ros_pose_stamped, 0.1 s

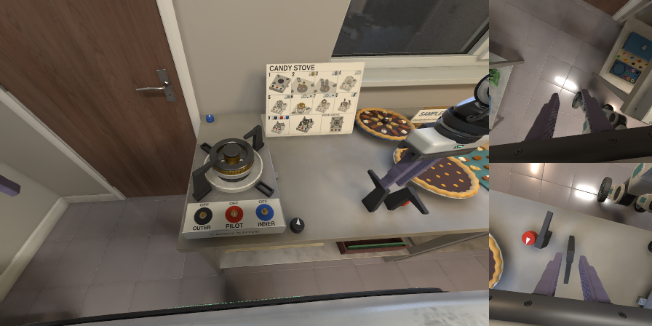R 367 -420 131, 1 0 -100, -9 100 0, 34. L 330 450 229, 0 0 -100, 54 -84 0, 44. Base. Camera 147 -6 494, 65 -5 -76, -7 -100 0
right_pose: {position: {x: 0.3668, y: -0.4196, z: 0.1310}, orientation: {x: -0.046, y: 0.999, z: 0.001, w: 0.003}}
right_gripper: {position: 0.0335}
left_pose: {position: {x: 0.3297, y: 0.4496, z: 0.2286}, orientation: {x: 0.959, y: 0.284, z: -0.001, w: 0.001}}
left_gripper: {position: 0.0438}
base: {forward: 0.0000, left: 0.0000, turn_left: 0.000}

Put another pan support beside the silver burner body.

right_pose: {position: {x: 0.3671, y: -0.4197, z: 0.1274}, orientation: {x: -0.037, y: 0.999, z: -0.001, w: 0.003}}
left_pose: {position: {x: 0.3299, y: 0.4499, z: 0.2284}, orientation: {x: 0.959, y: 0.283, z: -0.001, w: 0.001}}
